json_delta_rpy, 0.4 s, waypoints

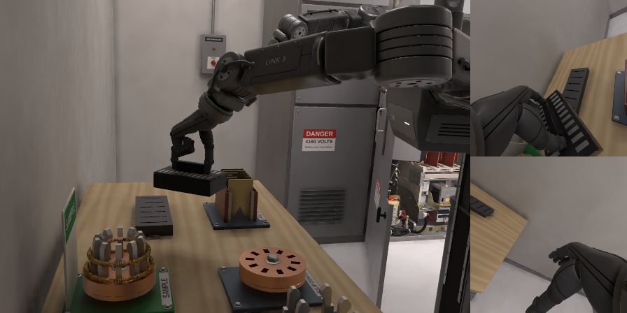R 466 -325 1130, 0 0 -100, 100 0 0, 81, tips 13 -10 103, 18 89 104, 3 90 105, -11 90 102, -24 88 86. L 579 233 1010, 0 1 -100, -95 33 0, 37, tips 13 -6 105, 13 -74 106, 6 -38 53, -9 -36 47, -18 -35 43. Base. Camera 451 1049 1220, 5 -97 -22, -100 -6 4

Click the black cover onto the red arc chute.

{"right": {"position": {"x": 0.0, "y": -0.3, "z": -0.1}}, "left": {"position": {"x": -42.7, "y": -90.0, "z": 7.5}, "rotation": {"roll": -0.4, "pitch": -0.1, "yaw": -29.9}, "grip": 0.27, "thumb": {"thumb_x": 0.8, "thumb_y": -11.8, "thumb_z": -0.8}, "index": {"index_x": 0.6, "index_y": 11.4, "index_z": 0.0}, "middle": {"middle_x": 0.0, "middle_y": 0.0, "middle_z": -0.1}, "ring": {"ring_x": -0.3, "ring_y": -0.2, "ring_z": -0.3}, "little": {"little_x": 0.3, "little_y": 0.0, "little_z": 0.0}}}
